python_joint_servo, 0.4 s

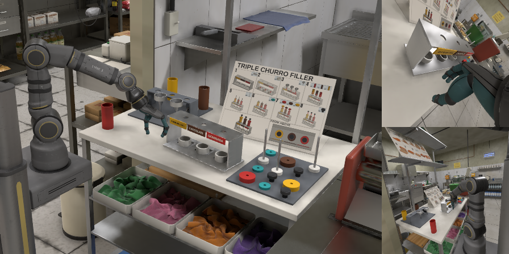R joints 33 -10 -10 127 -29 31 41, 317 -287 89, 0 0 -100, 42 -91 0, 44, tips 13 11 105, 18 68 106, 3 68 106. Torso joints 462. Base. Camera -1011 -1387 890, 74 53 -41, 59 -81 3
arm.servo_j([0.583, -0.176, -0.178, 2.214, -0.499, 0.540, 0.724])
arm.gripper.move(0.044)
arm.move_thumb(0.013, 0.011, 0.105)
arm.move_index(0.018, 0.068, 0.106)
arm.move_middle(0.003, 0.068, 0.106)
torso.move(0.462)
base.move(0.000, 0.000, 0.000)

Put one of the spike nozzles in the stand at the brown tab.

arm.servo_j([0.518, -0.172, -0.136, 2.026, -0.378, 0.705, 0.733])
arm.gripper.move(0.066)
arm.move_thumb(0.013, 0.000, 0.105)
arm.move_index(0.018, 0.078, 0.105)
arm.move_middle(0.003, 0.078, 0.106)
